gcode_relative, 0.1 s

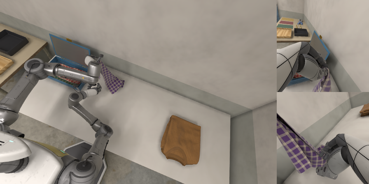R 663 79 966, 80 32 -50, 37 -93 0, 29, tips 15 28 134, 25 73 136, 7 73 135, -11 74 131. L 769 90 1176, 72 -5 -69, -7 -100 0, 0, tips 18 -46 133, 24 -59 135, 7 -52 135, -11 -51 131. Base. Camera 200 -358 1982, 48 6 -87, 36 -92 14

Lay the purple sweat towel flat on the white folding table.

T1 G91 G1 X9.4 Y-0.8 Z-6.0 A0.4 B-0.5 C1.6 S28.8
